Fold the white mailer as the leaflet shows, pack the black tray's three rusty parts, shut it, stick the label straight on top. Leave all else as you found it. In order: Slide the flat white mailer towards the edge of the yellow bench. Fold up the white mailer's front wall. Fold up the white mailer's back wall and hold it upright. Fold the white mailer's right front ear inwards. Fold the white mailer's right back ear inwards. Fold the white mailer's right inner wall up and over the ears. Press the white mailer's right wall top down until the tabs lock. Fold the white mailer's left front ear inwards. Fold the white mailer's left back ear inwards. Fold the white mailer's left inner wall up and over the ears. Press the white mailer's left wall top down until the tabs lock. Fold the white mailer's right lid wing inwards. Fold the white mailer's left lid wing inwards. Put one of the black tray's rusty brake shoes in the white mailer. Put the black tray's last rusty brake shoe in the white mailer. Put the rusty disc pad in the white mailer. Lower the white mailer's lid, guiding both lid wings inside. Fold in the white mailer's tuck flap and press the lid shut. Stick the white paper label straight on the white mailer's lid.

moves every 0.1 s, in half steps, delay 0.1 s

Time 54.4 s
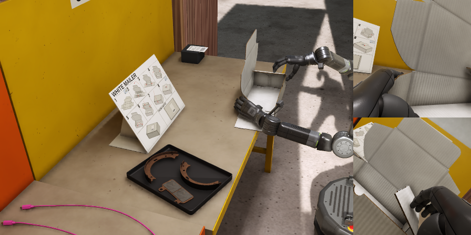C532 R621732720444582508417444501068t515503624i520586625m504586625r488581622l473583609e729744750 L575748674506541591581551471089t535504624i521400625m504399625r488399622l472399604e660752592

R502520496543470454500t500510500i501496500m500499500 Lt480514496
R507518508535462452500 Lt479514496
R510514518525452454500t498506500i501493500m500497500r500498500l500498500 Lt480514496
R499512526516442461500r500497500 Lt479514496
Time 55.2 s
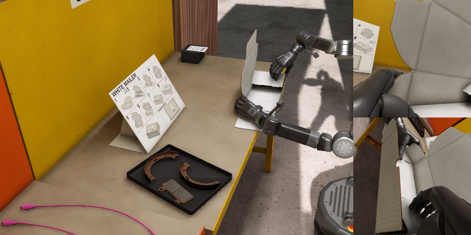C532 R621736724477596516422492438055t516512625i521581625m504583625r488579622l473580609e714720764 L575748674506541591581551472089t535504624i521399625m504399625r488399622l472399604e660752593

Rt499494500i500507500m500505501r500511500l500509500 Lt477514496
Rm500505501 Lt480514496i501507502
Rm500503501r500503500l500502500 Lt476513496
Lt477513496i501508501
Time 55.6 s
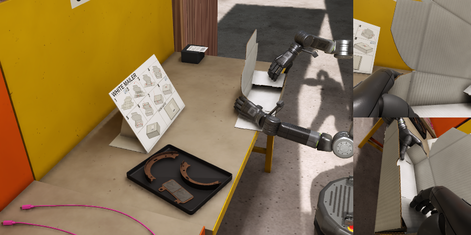C532 R621737724478596516423492437066t515507625i521587625m504589625r488589622l472590609e714719764 L574748674505540591581552472091t536504624i521398625m504399625r488399622l472399604e660753593

R497500501500500500500r500499500 L499502502500500500500t480514496
Rm499499500 Lt478513496i501507501
hold
Rm499498500 Lt480509496i501502500
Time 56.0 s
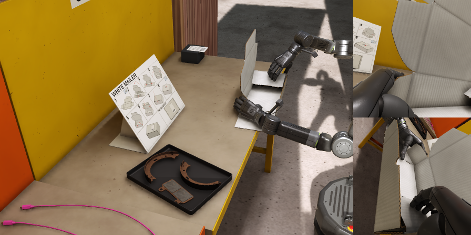C532 R620737724477596516423492437068t515506625i521588625m504590626r488588622l472590609e714719764 L574747675506539592582550473092t531509623i520405626m504399625r488399622l472399604e660753592

R502500501 Li502500500
Ri500499500m500497500 L503510499i502499500
Rm500499500 Li502498500
R495504506500482496500t500504500i500495500m500500499r500495500l500496500 L504524500494502508500t482508497i503497500
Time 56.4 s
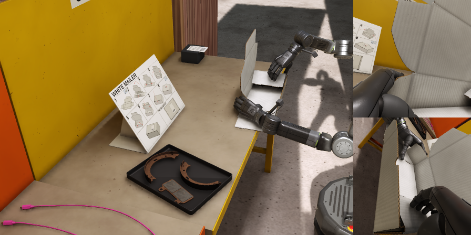C532 R620737724477596516423492437068t515506625i521587625m504590626r488588622l472590609e714719764 L574746675506539592582550474093t530510623i520404626m504399625r488399622l472399604e660753593

R485506513502454490500 L510540502490504513500t482507497i503497499
R477506516502434486500t500504500i501500500r500495500l500496500 L512546503490504513500i503497499
R475506517503426484500t500504500i500501500m500500501r500495500l500495500 L511542505491504509500
R481510513503442488500t500504500i500501500r500495500l500495500 Lt479512496
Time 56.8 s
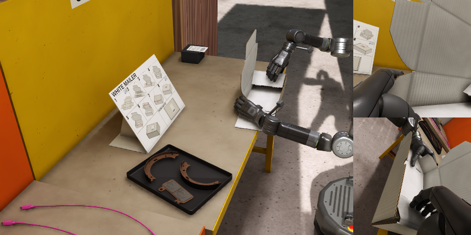C532 R617737726480597510447497416063t515510625i521586625m504590625r488583622l472585609e709716763 L575748674506542591580552471090t536504624i522399625m504399625r488399622l472399604e660752592

R490512508503470495500t500504500r500495500l500496500 Lt476514496
R497516507503492497500t500504500r500495500l500496500 Li500502501
R497516505505500498500t500504500r500495500l500495500 Lt478515496
R497516505t500504500r499500500 Lt475515496i499503501
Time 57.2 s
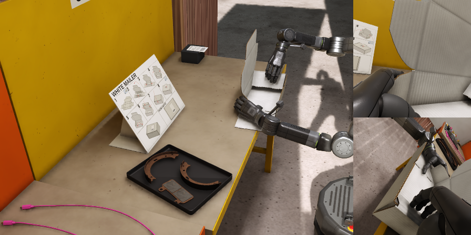C532 R616739728482598507465501406058t515515625i521587625m504590626r488577622l472578609e702713760 L575748674507542590580552470090t537503624i522398625m504399625r488399622l472399604e659752592

R497516505504500500500t500504500r500501500l500495500 Lt475515495
R498516508505500498500t500503500l500495500 Lt478516496i499504501
R498516508t500504500l500495500 Lt477516495
R497514505503502497500t500504500l500495500 Lt475516496
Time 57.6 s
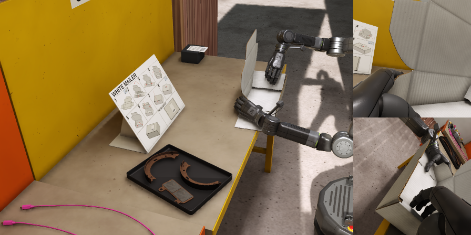C532 R616742729482598510465503406054t515519625i521587625m504590626r488577621l472572609e702714760 L575748674506542590580552470089t537503624i521398625m504399625r488399622l472399604e659752592

R499516506503502497500t500504500l500495500 Lt475516495i500504501
R500514504503502497500t500504500l500495500 Lt478516495
R501514507505502498500t500504500l501500500 Lt474516495i500504501
R501512507505502498500t500504500l501500500 Lt478516496
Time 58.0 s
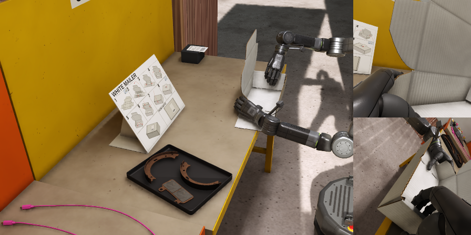C532 R615743729483598512465505406049t515524625i521587625m504590626r488578621l472567609e701714760 L575748674506542590580552470089t537503624i521399625m504399625r488399622l472399604e659752592

R501512507t500504500 Lt477516496i500505502
R500512504504502495500t500504500 Lt474515495
R502512505t500504500 Lt478516495
R500510504504502495500t500504500 Li500506501
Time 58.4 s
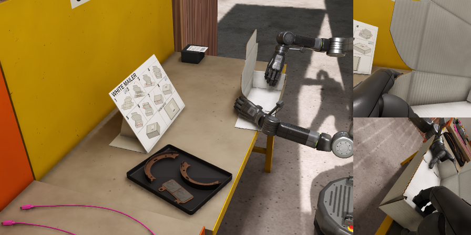C532 R615744729484598515465508407044t515529625i521587625m504590626r488578622l472568609e701714760 L574748674506542591580552470090t536504624i521398625m504399625r488399622l472399604e659752592

Li500507501
R501512503t500503500 L509536509t475514496
R503516499t499503500
R503518499502502496500t499503500 Lt478515496
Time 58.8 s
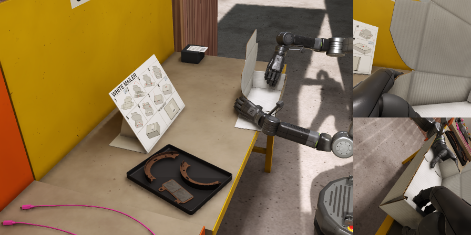C532 R616745729484597516465509407040t516533625i521587625m504590626r488578622l472568609e701714759 L574748674506542591580552470089t537504624i521400625m504399625r488399622l472399604e660752592

R502514501503502497500t500504500 Lt477515496
hold
R501506503t500504500 Li500504501
R501504503502500496500t500504500 Lt475514496
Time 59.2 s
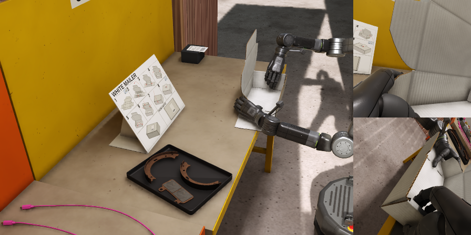C532 R616746729485597517465511407036t515537625i521587625m504590626r488578622l472568609e701714759 L574748674507542590580552470089t537503624i521400625m504399625r488399622l472399604e659752592

Lt477515496
R501506503503502497500t501508496i500494500m500497499r500505500l501516500 Lt475514496i500504501
Rt503523489i500485500m500492499 Lt478515496
R500504500t505535480i500479498m500489499 Lt473514496
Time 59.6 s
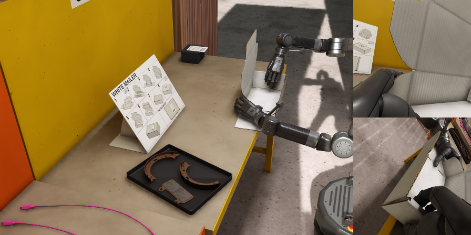C532 R616747729486597519465513407030t515541624i521584625m504588625r488581622l472578610e701714759 L574748674507542590580552470089t537503624i521400625m504399625r488399622l472399604e659752592

R499500497501500498500t506533480i500480497m500491499r500498500l500502500 Lt478515496
Rt505533480i499477496m500493499r500494499l500499500 Lt477515496
R498500495503500499500 Lt474514496
R499500497494500504500r500496500 Lt477515496
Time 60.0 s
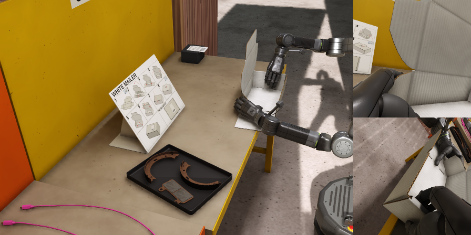C532 R616747730487597519465514407022t515545622i521582625m504581625r488579621l472583610e700714759 L574748674507542590580552470089t537504624i521400625m504399625r488399622l472399604e659752592

R500498500481500509500r500501500l500499500 Lt475514496
R500496500470500513500t506531481i500481497r500503501 Lt477514496i500503501
R499494497467500514500t506531482i500481496m500495499r500495500l500499500 Lt474514496
R497492497467500514500t506529484i500482496m500495499r500495499 Lt478515496
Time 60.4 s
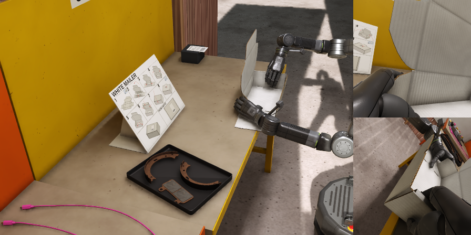C532 R617747731482598506464499407011t515550620i521575625m504577624r488580622l472582610e704716760 L574748674507542590580552470089t537504624i521399625m504399625r488399622l472399604e659752592

R498492495467500514500m500496499r500494499l500499500 Lt474514496
R497492492470500513500t505528484i499486496m500497499r500495499 Li501504501
R498490495473500512500i499488497r500497500l500498500
R497488497473500512500t505531481i499490497r500502501 Lt478514496
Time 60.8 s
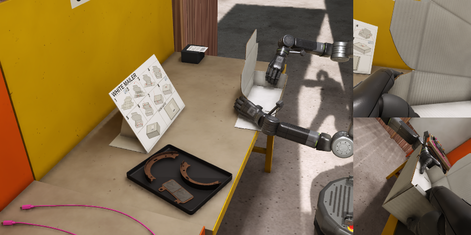C532 R617748731475596489464480409005t515550622i521568624m504572623r488571620l473581609e708721760 L574748674507542590580552470089t537504624i521400625m504399625r488399622l472399604e659752592

R498488499473498512500i500491498r500505501 Lt476514496
R498488499473498512500t506534480m500500501 Lt474514496i500504501
R498490499478498510500r500499500
R501490498481498509500t506536479m500498500r500495499
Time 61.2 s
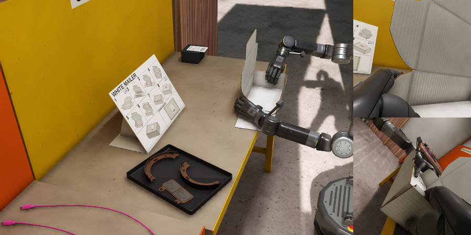C532 R616747731471594480465470411011t515546624i521571624m504573624r488576622l473581609e710723760 L574748674506542591580552470089t537504624i521400625m504399625r488399622l472399604e660752592

R501492498
Rr500499500l500499500
Rr500501500
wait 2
R501492498492498503500t507537478m500498499r500497500l500498500
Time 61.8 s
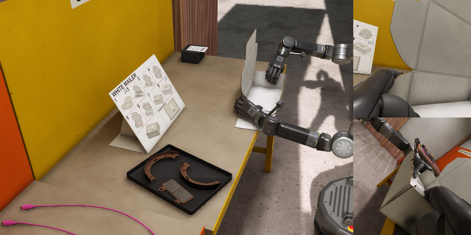C532 R616747731471593479465469412011t515545624i521571624m504573624r488575621l473582609e710724760 L574748674506542591580552470089t537504624i521400625m504399625r488399622l472399604e660752592

R500492496499498502500
R499492493508496497500
R498494490516496494500i499490498r500503500l499497501
R496496485525496489500 Li500503501
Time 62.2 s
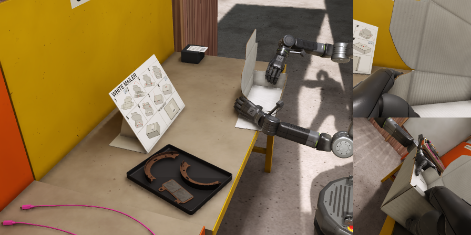C532 R616746731474596487464478409006t515548623i521568624m504571623r488572621l473580609e710722760 L574748674506542591580552470089t537504624i521400625m504399625r488399622l472399604e660752592

R496502480531498486500r500502500l500497500
R495508478533498485500r500495499
R495510478533498486500t505532480l500498500
R496506480521498492500t505534478i500488497r500498500
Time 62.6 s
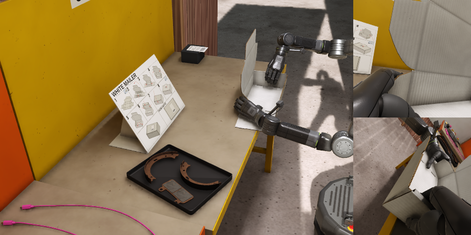C532 R616747731482598509463502407005t516550623i521568624m504571623r488572621l473577609e704717760 L575748674507542591580552470090t537504624i521399625m504399625r488399622l472399604e660752592

Rr500504501 Li501505501
hold
Ri499489497
Rr500498500
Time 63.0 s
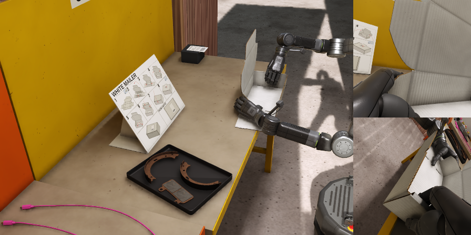C532 R616746731484598515463509407005t516549623i521567624m504571623r488575622l472576609e702715760 L575748674507542590580552470089t537504624i521400625m504399625r488399622l472399604e659752592

R497506488r500497499 L503522508495500502500
R499506493r500498500e499496502 L497500507491500496500
R500504496r500502500 L485480489486498492500
Rt505533479 L478464457483496490500i501502500
Rt504533481i500481495m501495499r500495499l500498500 L477462417478494494500t488507497
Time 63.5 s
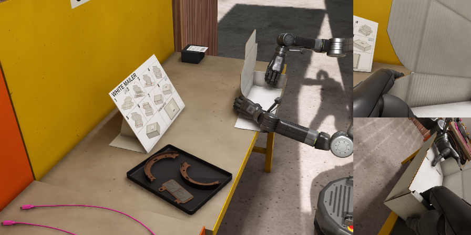C532 R616747730484598514464508407004t516552622i521571624m504572623r488573621l472576609e702715760 L573746674509546588583546468095t526511623i520403626m504399625r488399622l472399604e657750590

Rm501493499r500495499 L486464386474492499500i501498500
Rt505532481i500479495r500495499 L508458383468494503500t498493503i500497500
Rt505533480i499478494m500492498l500498500 L531442393462496507500t499490504i500497500
L551418437455502512500
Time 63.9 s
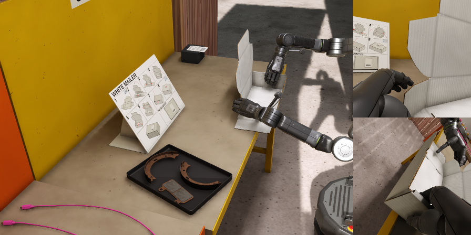C532 R616746730484598514464508407004t516553623i521571624m504572624r487572621l472574609e702714760 L570739654506560579585538464096t513516621i522401626m504399625r488399622l472399604e654744573

L563398492453508516500t503495502
Rt505533479l500498500 L565408550452514518500
R503506503 L562440595457518518500
L556472623461522517500
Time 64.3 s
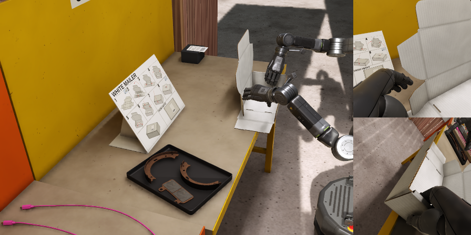C532 R616746730484598514464508407003t515553623i520571624m504572624r487572621l472572609e702714760 L582723649502583556580533450093t514507624i521400626m504399625r488399622l472399604e647732562

L555486633464524516500
L553492634467524515500
L549496633468522516500
L545502633473522516500
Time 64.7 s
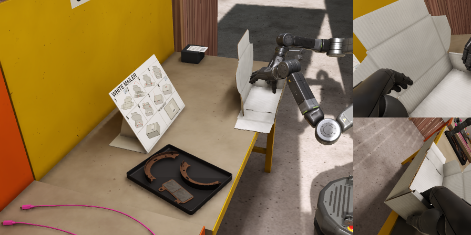C532 R616746730484598514465508407003t516553623i520571624m504572624r487572621l472572609e702714760 L592719673499594533567525431092t515506625i521400626m504399625r488399622l472399604e635725581

L538510634477520516500
L533516634482518516500
L530518635484516515500
L526530620487516514500
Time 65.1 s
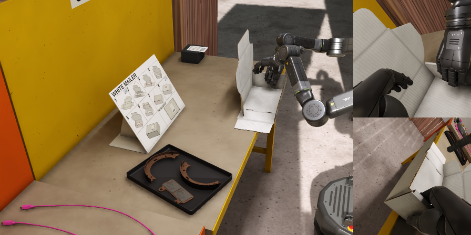C532 R616746730484598514465508407003t516553623i520571624m504572624r487572621l472572609e702714760 L599722700491598516554518418092t515506625i521400626m504399625r488399622l472399604e630719606

L521550602490514513500
L514550566494508508500
L506528529498504504500
hold
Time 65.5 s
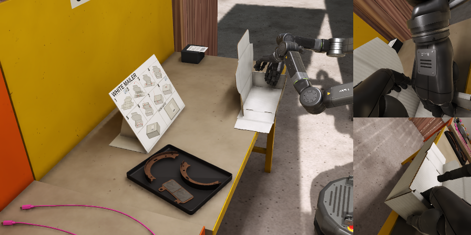C532 R616746730484598514465508407003t516553623i520571624m504572624r487572621l472572609e702714760 L603730720484598509545515412092t515506625i521400626m504399625r488399622l472399604e633716623

hold
hold
hold
Rt505532480i500477493m500491497
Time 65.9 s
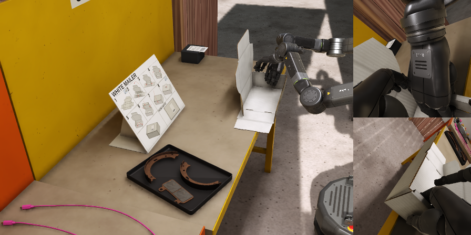C532 R616746730484598514465508407003t516553623i520571624m504572624r487572621l472572609e702714760 L603731721484598509544515412092t515506625i521400626m504399625r488399622l472399604e634716623

L502498496
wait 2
L500498496
Rt504526485i499484496m500493498r501497500l500501500 L495498491502500496500
Rt504522489i500486497m500495499 L491500487503500495500
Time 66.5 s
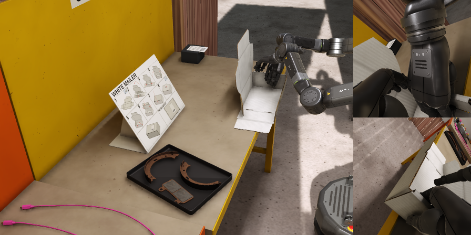C532 R616746730484598514464508407003t516553623i521571624m504572624r487572621l472572609e702714760 L603731721484598509544516412092t515506625i521400626m504399625r488399622l472399604e634717623

Rt503518491i500488497r500498500 L492510488
Rt503516493i500489498m501496499 L498522490
Rt502514494m501497499l500499500 L500528491
Rt502513494i500488497 L500536491i500502500
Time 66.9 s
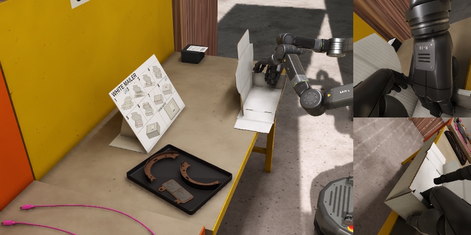C532 R616746730484598514464508407004t516552623i521572624m504572624r488572622l473572609e702714760 L602732719486598511545516412093t515506625i521398625m504399625r488399622l472399604e634718621

Rt502512495m500497499 L500542491i500504500
Ri500489498 L501544494i500506501
Ri500490498m500498499l500501500 L498546495i500511503
Rt503512495r500499500 L496548494i499515504
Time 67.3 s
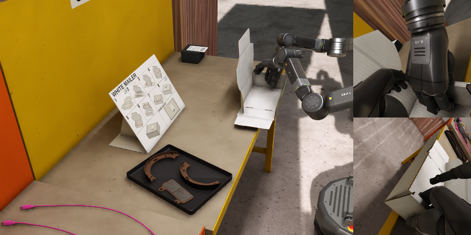C532 R616746730484598515464508407005t515551623i521571624m504572624r487571622l473572609e702714760 L603734718485598515544521412096t515507625i521390622m504399625r488399622l472399604e635721618

Rm500499500r500498500l500500499 L494548493i499519505
L493548490i498523506
Li497527507
L493542492i497531508
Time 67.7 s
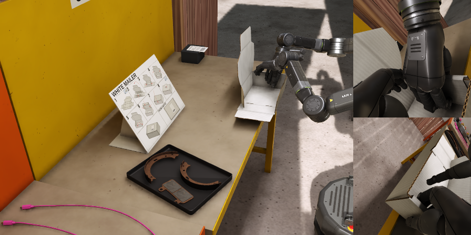C532 R616746730484598515464508407006t515550624i521571624m504572624r487570622l473572609e702714760 L603736718484597518543523413096t515507625i523385620m504399625r488399622l472399604e635723617

Li497534508
Li497536508
Li497538507
L494532495i498540507
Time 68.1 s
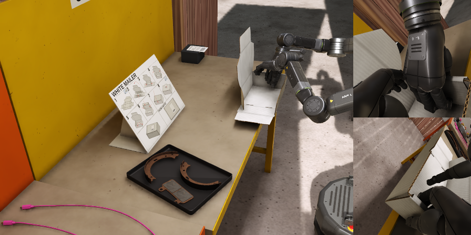C532 R616746730484598515464508407005t515551624i521571624m504572624r487571622l473572608e702715760 L603736718483597519542525413096t515507625i522388621m504399625r488399622l472399604e635724616

L495510502i499541506
Rt503511495i500491498r500497499l500500501 L497492507480496491500i500539505
L500482509i501535503
L502472501i501529501
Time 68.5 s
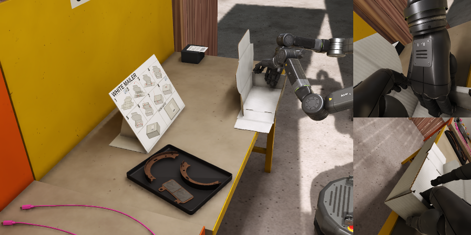C532 R616747730484598514464508407005t516552623i521571624m504572624r487571622l473572609e702715760 L602733719484597517544522413091t515507625i519403626m504399625r488399622l472399604e634721619

L503460497i501509500
L502454496i501478499
Li501473498
L501492498i501480497
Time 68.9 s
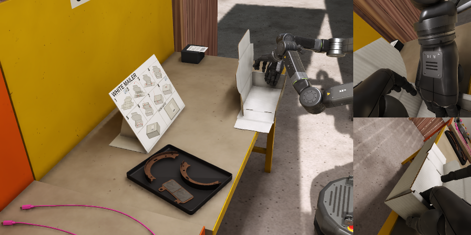C532 R616747730484598514465508407005t516551623i521571624m504572624r487571622l473572609e702715760 L602726719487598511545516412082t515507625i520420628m504399625r488399622l472399604e633715622

Rt502510496m500498499 Li500491498
hold
Rt502508498i500493499r500498500 L502496490502498501500
Rt501503499i500498500m500499500r500499500 L498484446510486498500i500499500
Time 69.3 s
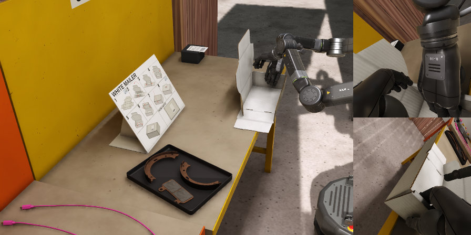C532 R616747730484598514464508407005t516551623i521571624m504572624r487571622l473572609e702714760 L602725719487599511545515412092t515507625i521401625m504399625r488399622l472399604e633714623

Rt500500499i500501500m500501500r500501500l500501500 L495472396519472498500e488534406
Rt500499500i500501500m500502500r500501500l500502500 L493464362523466497500
Rt500498500i500501500m500502500r500502500l500503500 L493468356524466496500
Rt500497499i500502500m500503500r500503500l500503500 L493480358525470498500
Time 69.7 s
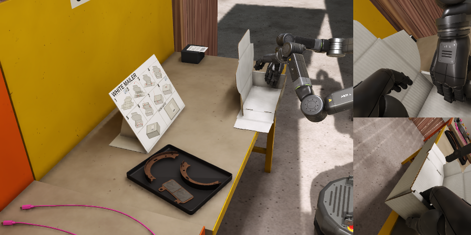C532 R616747730484598514464508407008t516550623i521573625m504573624r487572622l473573609e702715760 L601721703485597519558524422092t515507625i521399625m504399625r488399622l472399604e631720608

R501502498t500492498i500506500m500506500r500506500l500505500 L493496358524474500500
R498498490497500501500t500480500i500514500m500511501r500510500l500510500 L492506355523478502500
R496488480492500503500t500470501i500519500m500516501r500514500l500514499 L491510357523480502500
R498446481489500504500t499472502i500514500m500514501r500512500l500511499 L489522361526480501500
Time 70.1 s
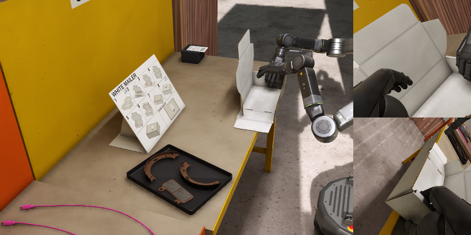C532 R616747730485598514464508407024t516541622i521581625m504581624r487579622l473580610e702715760 L599719676481593532571536439092t515507625i521399625m504399625r488399622l472399604e637729582

R500404485488502503500i500505500m500507500r500506500l500505499 L490538372527484499500
R495388487491508500500i500498500m500501500r500500499l500499500 L490576412527492495500
R489406482493518497500t500497500i500496500m500497500r500497500l500497501 L488604455525498489500
R475446473492534490500i500496500m500496500r500496500l499497500 L491582485517502492500
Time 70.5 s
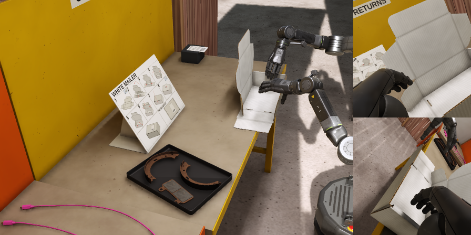C532 R615732726483598507462500407064t515514624i521593625m504593625r487590622l473590609e700710760 L597726652477585547577545455092t515507625i521399625m504399625r488399622l472399604e654735555

R463482465490548484500i500496500m500495500r500496500l499498500 L495536496
R459504459489554482500i500496500m500496500r500496500l500497500 L500502500500500500500
R459512459490552484500i500496500m500496500r500496500l500497500
R461542456492540490500i500496500m500496500
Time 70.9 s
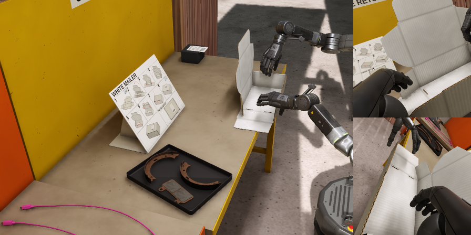C532 R609726719494600504437500422060t515513624i521587625m504588625r487585622l472586609e693707756 L596737650481582553578546457092t515507625i521399625m504399625r488399622l472399604e662738551

R464578455494526493500i500496500m500495500e480528467
R467604463497512497500i500496500m500496500
R473604477
R486588487
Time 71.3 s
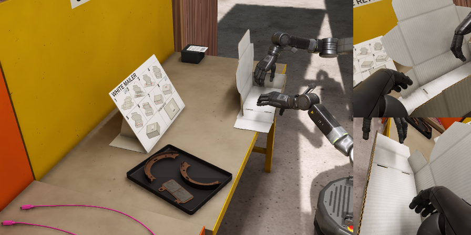C532 R601739711501600501422502437055t515513624i521582625m504582625r487582622l473583609e689711749 L596737650481583553578545457092t515507625i521399625m504399625r488399622l472399604e661738551

R497560497
R502528501
Ri500502501m500501501
hold
